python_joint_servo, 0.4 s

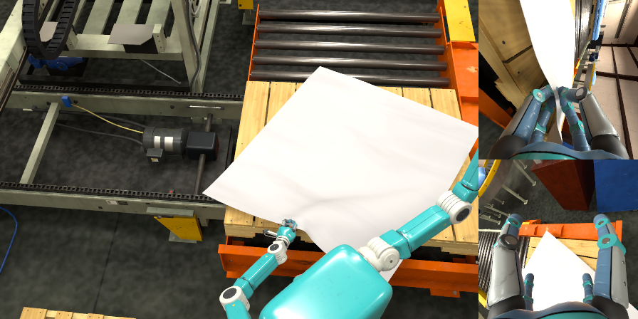R joints -35 89 108 62 17 -107 -171, -2 -900 1296, -6 -71 -70, -2 70 -71, 126, tips 0 -73 123, 72 0 123, 0 72 123, -72 0 123. L joints 54 -3 -79 66 -4 -24 -74, 431 -241 806, 46 -79 -41, 76 10 65, 0, tips 0 8 123, 8 0 125, 0 -6 119, -4 0 121. Torso joints 446. Camera -258 442 2845, 46 -29 -84, -62 -78 -6
right.servo_j([-0.618, 1.555, 1.881, 1.088, 0.301, -1.860, -2.990])
right.gripper.move(0.126)
right.move_thumb(0.000, -0.073, 0.123)
right.move_index(0.072, 0.000, 0.123)
right.move_middle(0.000, 0.072, 0.123)
right.move_ring(-0.072, 0.000, 0.123)
left.servo_j([0.936, -0.054, -1.378, 1.153, -0.071, -0.411, -1.296])
left.gripper.move(0.000)
left.move_thumb(0.000, 0.008, 0.123)
left.move_index(0.008, 0.000, 0.125)
left.move_middle(0.000, -0.006, 0.119)
left.move_ring(-0.004, 0.000, 0.121)
torso.move(0.446)

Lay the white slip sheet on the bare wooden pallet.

right.servo_j([-0.629, 1.568, 1.920, 1.065, 0.285, -1.863, -3.011])
left.servo_j([0.973, -0.044, -1.399, 1.185, -0.079, -0.456, -1.254])
left.move_thumb(0.000, -0.021, 0.098)
left.move_index(-0.034, 0.000, 0.081)
left.move_middle(0.000, 0.029, 0.088)
left.move_ring(0.031, 0.000, 0.084)
torso.move(0.402)
